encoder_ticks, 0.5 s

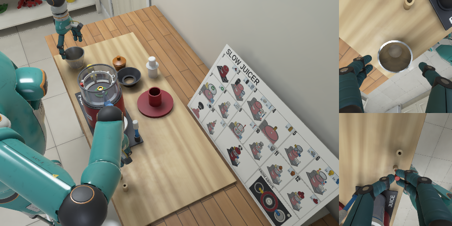R joints 70 83 -74 134 -96 76 53, 305 -274 90, -4 -1 -100, -97 -24 5, 1, tips 0 -10 146, 12 8 147, -12 9 147. L joints 73 95 -77 128 -90 71 -85, 333 343 117, 0 0 -100, -71 -70 0, 103, tips 0 61 146, 12 -59 147, -12 -59 147. Torso joints 484. Base. Camera 217 -823 1007, 28 56 -78, 89 -45 0
2841,2995,1202,3569,953,2916,2650,1,0,-10,146,12,8,147,-12,9,147,2883,3128,1166,3506,1022,2857,1078,103,0,61,146,12,-59,147,-12,-59,147,484,0,0,2048

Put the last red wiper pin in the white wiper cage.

2966,3017,1300,3574,1139,3032,2655,0,0,-8,145,12,7,146,-12,7,146,2883,3128,1166,3505,1022,2857,1078,103,0,61,146,12,-59,147,-12,-59,147,484,0,0,2048
